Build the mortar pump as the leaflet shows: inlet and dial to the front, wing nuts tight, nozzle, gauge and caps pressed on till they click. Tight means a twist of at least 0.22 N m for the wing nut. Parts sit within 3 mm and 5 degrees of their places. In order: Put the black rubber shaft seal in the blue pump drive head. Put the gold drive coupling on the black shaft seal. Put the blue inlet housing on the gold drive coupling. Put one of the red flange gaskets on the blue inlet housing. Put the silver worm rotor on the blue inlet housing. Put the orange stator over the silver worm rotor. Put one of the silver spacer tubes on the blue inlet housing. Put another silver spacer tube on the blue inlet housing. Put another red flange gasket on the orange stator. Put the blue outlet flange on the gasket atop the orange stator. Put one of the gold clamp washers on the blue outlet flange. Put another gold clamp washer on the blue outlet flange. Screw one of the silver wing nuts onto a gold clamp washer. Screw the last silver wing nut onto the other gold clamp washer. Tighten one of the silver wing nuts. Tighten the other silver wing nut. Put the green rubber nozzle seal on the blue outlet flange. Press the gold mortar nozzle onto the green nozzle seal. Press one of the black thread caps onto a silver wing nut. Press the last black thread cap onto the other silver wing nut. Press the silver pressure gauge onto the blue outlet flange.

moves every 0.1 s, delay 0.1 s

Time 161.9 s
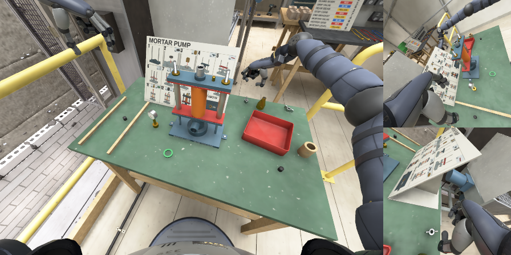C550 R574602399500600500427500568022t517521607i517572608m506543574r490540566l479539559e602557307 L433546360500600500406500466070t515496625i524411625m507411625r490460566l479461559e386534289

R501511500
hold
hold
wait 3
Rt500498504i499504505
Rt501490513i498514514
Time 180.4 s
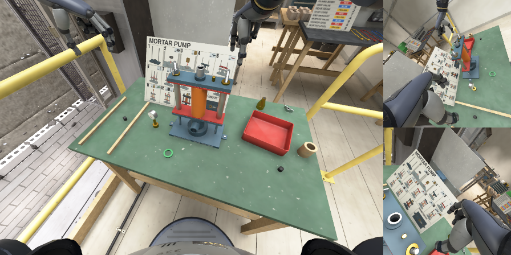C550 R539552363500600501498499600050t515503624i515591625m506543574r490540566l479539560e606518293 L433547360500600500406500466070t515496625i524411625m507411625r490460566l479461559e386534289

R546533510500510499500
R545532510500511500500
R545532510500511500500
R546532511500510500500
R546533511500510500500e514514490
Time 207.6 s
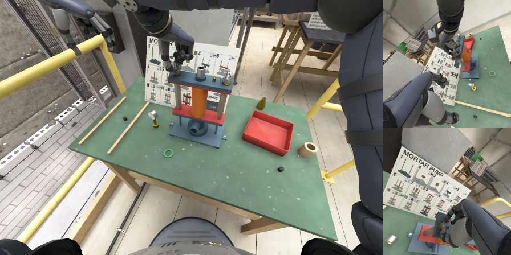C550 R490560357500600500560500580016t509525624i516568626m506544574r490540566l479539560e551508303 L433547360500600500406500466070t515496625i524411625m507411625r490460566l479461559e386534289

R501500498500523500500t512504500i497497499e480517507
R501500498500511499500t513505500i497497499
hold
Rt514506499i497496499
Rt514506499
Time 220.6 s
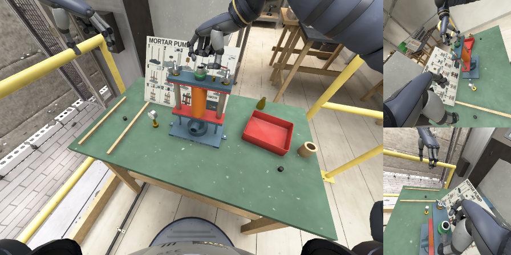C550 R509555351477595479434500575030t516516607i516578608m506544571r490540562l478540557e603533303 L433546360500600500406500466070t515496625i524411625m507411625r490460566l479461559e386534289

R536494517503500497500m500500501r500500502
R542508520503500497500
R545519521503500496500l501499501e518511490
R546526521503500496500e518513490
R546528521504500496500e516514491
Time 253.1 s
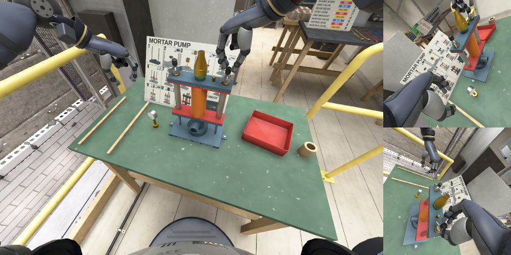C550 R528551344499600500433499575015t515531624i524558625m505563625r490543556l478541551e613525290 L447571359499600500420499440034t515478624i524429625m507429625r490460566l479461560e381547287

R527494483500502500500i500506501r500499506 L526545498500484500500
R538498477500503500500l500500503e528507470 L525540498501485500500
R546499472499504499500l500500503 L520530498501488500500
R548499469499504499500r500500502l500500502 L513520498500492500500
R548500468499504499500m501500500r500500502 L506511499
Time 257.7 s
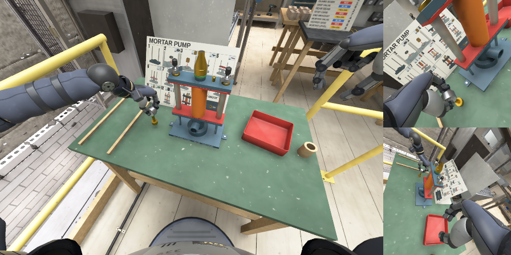C550 R576548313500600499444501583032t515524624i524570626m507570625r490541566l479539559e639544251 L463603358500600501442500419012t515468624i523440625m506441625r490460560l479461554e383557291

L516449514499497500500e519475518
L517448514500497500500e521475518
L518448513500497500500t502473489r499499499l500499499e523474517
L518448512500497500500
R500500499 L519448512500498500500
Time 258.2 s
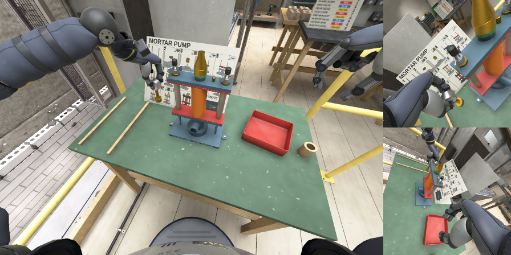C550 R576548313500600499444501583032t515524624i524570626m507570625r490541566l479539559e639544251 L470579364500600500446500416012t515468624i523440625m506441625r490459557l479460552e393544299

L519448511500498500500r500498499l500499499
L520448509500497500500
L523450508501497500500e533470509
L527453506501496500500e536469507
L533457502500495500500e539471506
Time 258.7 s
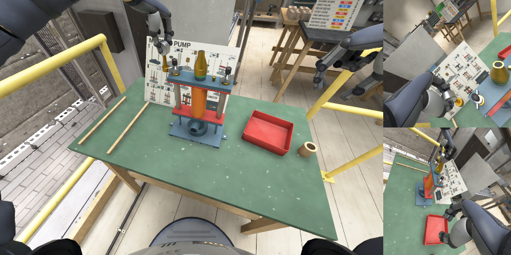C550 R576547313500600499444501583032t515524624i524570626m507570625r490541566l479539559e639544251 L482547371500600500450500413012t515468624i523440625m506441625r490457556l478458551e410529306

L540462496500495500500e542473504
L543467489500495500500e540475500
L542470480501494500500e536476496
L538475472501494500500e529478493
L533482466500494500500e522481492
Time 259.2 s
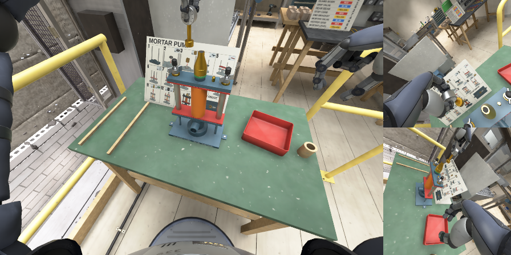C550 R576548313500600499444501583032t515524624i524570626m507570625r490541566l479539559e639544251 L501529368500600499458500409012t515468624i523440625m506441625r490457556l478458551e431515307

L527493465500495500500e513486493
L522506467500496500500e506492496
L515519475500497500500
L509531485499498500500
L504533493
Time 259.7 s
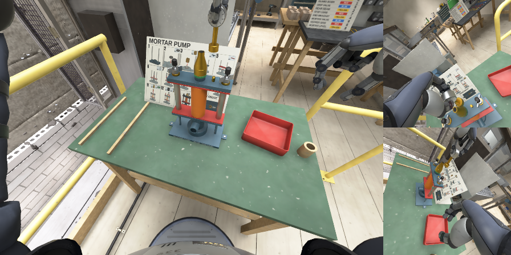C550 R576548313500600499444501583032t515524624i524570626m507570625r490541566l479539559e639544251 L517525351500600500467500406012t515468624i523440625m506441625r490457556l478458551e437509305

L501526498
L500516499
hold
hold
hold
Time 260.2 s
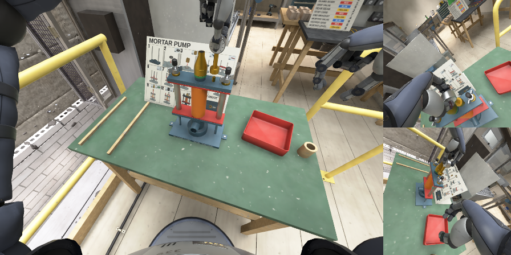C550 R576548313500600499444501583032t515524624i524570626m507570625r490541566l479539559e639544251 L519539347500600499468500405012t515468624i523440625m506441625r490457556l478458551e435513307

hold
L499501500
L500503501500499500500
L500505501
L501505501
L500505500
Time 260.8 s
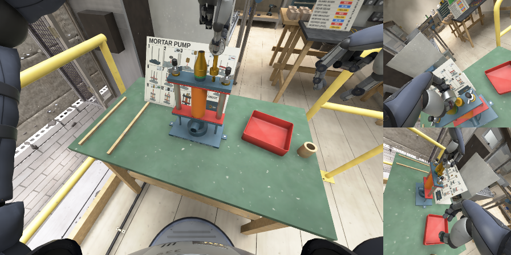C550 R576548313500600499444501583032t515524624i524570626m507570625r490541566l479539559e639544251 L519540348500600499469499405012t515468624i523440625m506441625r490457556l478458551e435514308

L500505500
L500505500e498499499
L500505500500499500500
L500505500
L500505500
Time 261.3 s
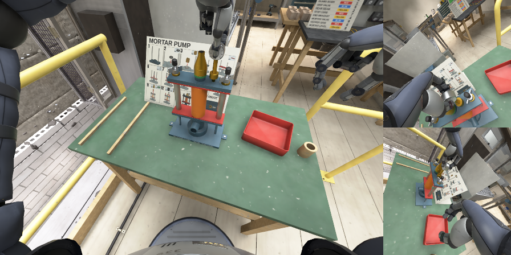C550 R576548313500600499444501583032t515524624i524570626m507570625r490541566l479539559e639544251 L519543348500600499470500405012t515468624i523440625m506441625r490457556l478458551e434514308

L500505500
L499505500
L499505500
L500505500t501473489i499514495
L500506500
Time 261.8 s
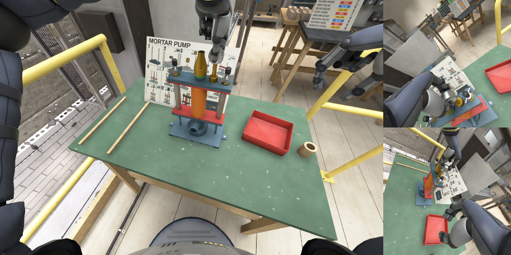C550 R576548313500600499444501583032t515524624i524570626m507570625r490541566l479539559e639544251 L519546348500600499470500405012t515468624i523440625m506441625r490457556l478458551e434516308

L500508500
L499509501
L499511501
hold
L500500501500500500500
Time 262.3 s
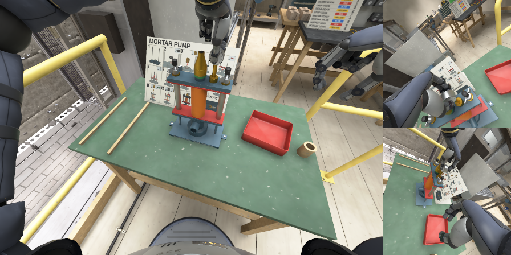C550 R576548313500600499444501583032t515524624i524570626m507570625r490541566l479539559e639544251 L519547348501600501470501405012t515468624i524440625m506441624r490457556l478458551e433516309

hold
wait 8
Lt503473489m500511495
hold
Lt503475490i497513495m499510496
L500500500499501501500t501488496i499506498m499505498
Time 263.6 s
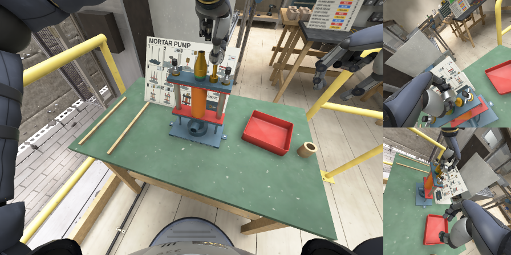C550 R576548313500600499444501583032t515524624i524570626m507570625r490541566l479539559e639544251 L519546348501600501470501405012t514468624i524441625m507441625r490457556l478458551e434516309

Lt499500500i500499500m499500500
L499500500500500500500t500502500i500498500m500498500
L499499500t500502500i500497500m500497500
L499492500t500503500i500496500m500496500
L500482500t500509500i500491500m500491500r500501502l500501501
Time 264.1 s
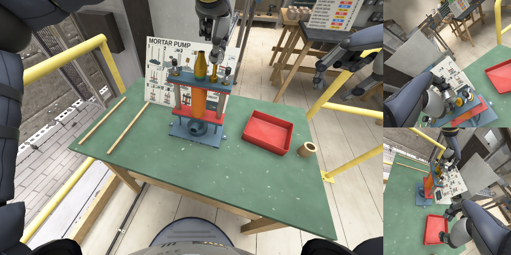C550 R576548313500600499444501583032t515524624i524570626m507570625r490541566l479539559e639544251 L519546348500600500470500405018t514471624i524438625m506438625r490457556l478458551e434516309

L499476500t500507500i500491500m500491500r500502506l501502505
L496475500500501500500t501504500i499494500r500501504l500502504
L486483502500505500500r500503504l501502505
L472496504500509500500r500502504l501501504
L458504506499512500500l501500504e458514497
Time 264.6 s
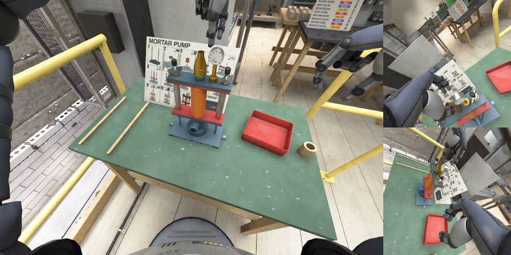C550 R576548313500600499444501583032t515524624i524570626m507570625r490541566l479539559e639544251 L515535349500600500465500406035t515478624i524428625m506429625r490460562l478461556e433513307

L448507508499515500500r500500502l500500502e451519494
L444507508500517500500r500500502l500500501e450524492
L444507507500518500500e453526490
L444507507500517500500r500499501e459525488
L444508508500517500500e464523486
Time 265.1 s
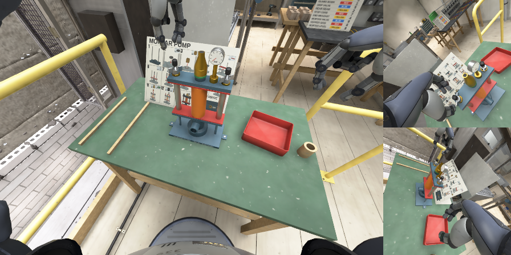C550 R576548313500600499444501583032t515524624i524570626m507570625r490541566l479539559e639544251 L489539352500600499441500419035t515478624i524428625m506429625r490461565l479461559e408524303

L443508508500517500500
L443507508499517501500
L444507508499518501500
L445508508500518501500
L447508508500517500500
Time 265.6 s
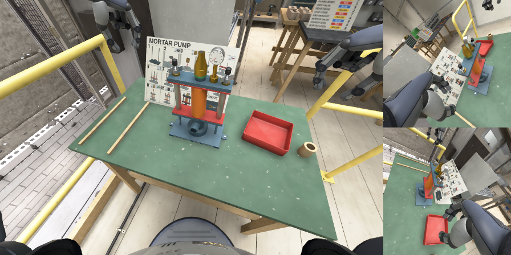C550 R576548313500600499444501583032t515524624i524570626m507570625r490541566l479539559e639544251 L455543357500600499416499445035t515478624i524428625m506429625r490460566l479461559e392536296

L450506507500515500500e492506494
L460505505500512501500e496501496
L473504503500509501500
L487502502
L496500501
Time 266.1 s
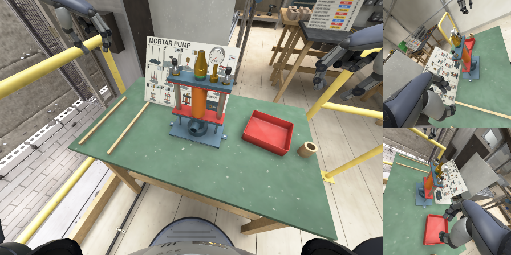C550 R576547313500600499444501583032t515524624i524570626m507570625r490541566l479539559e639544251 L434546360500600499406500465035t515478624i524428625m506429625r490460566l479461559e388540293

hold
hold
L501500500500501500500
hold
L500500500
hold
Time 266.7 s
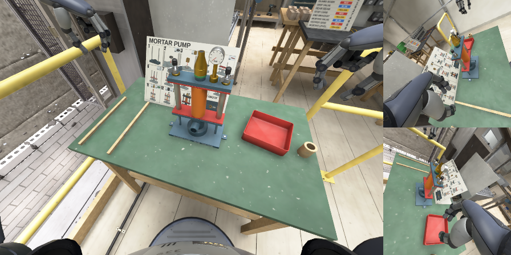C550 R576547313500600499444501583032t515524624i524570626m507570625r490541566l479539559e639544251 L433546360500600499406499467035t515478624i524428625m506429625r490460566l479461559e388540294

hold
hold
hold
hold
hold
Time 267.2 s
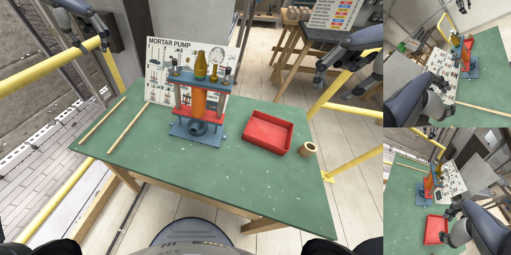C550 R576547313500600499444501583032t515524624i524570626m507570625r490541566l479539559e639544251 L433546360500600499406499467035t515478624i524428625m506429625r490460566l479461559e388540294

hold
hold
hold
hold
hold
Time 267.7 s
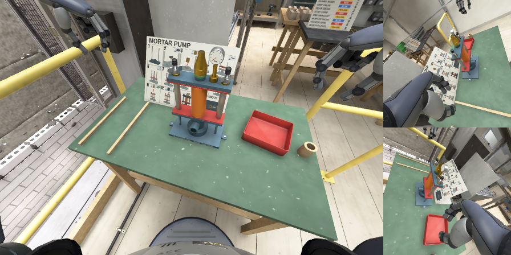C550 R576547313500600499444501583032t515524624i524570626m507570625r490541566l479539559e639544251 L433546360500600499406499467035t515478624i524428625m506429625r490460566l479461559e388540294

done
